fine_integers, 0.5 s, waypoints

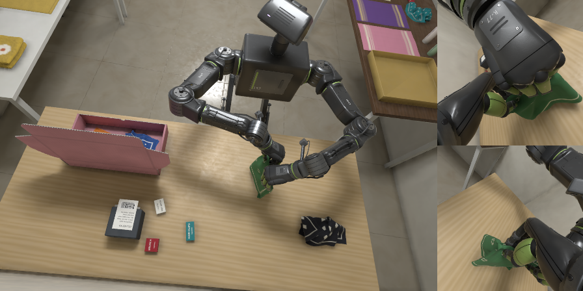R 437 15 174, 13 -1 -99, 1 100 -1, 0, tips 15 32 124, 21 48 125, 4 47 126, -13 47 122, -28 49 110. L 530 12 172, 11 1 -99, 1 100 1, 0, tips 17 -39 124, 21 -54 125, 5 -50 127, -13 -47 121, -28 -49 109. Base. Camera 835 -256 1082, -43 5 -90, -8 99 10
43721,1471,17389,73,30129,-122,0,1501,3212,12373,2057,4759,12470,353,4661,12555,-1265,4682,12196,-2802,4929,10954,53035,1186,17234,129,30287,159,0,1701,-3896,12384,2144,-5414,12543,548,-4989,12697,-1290,-4737,12134,-2753,-4880,10929,0,0,0

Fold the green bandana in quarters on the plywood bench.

41049,7650,17701,138,30670,-173,0,1805,5913,11272,1916,3253,11779,488,3857,12089,-1262,4664,12188,-2795,4922,10953,50468,7293,17519,121,30841,140,0,1831,-6458,11235,1989,-3940,11917,504,-3857,12098,-1289,-4759,12129,-2707,-4955,10926,1,-24,-1
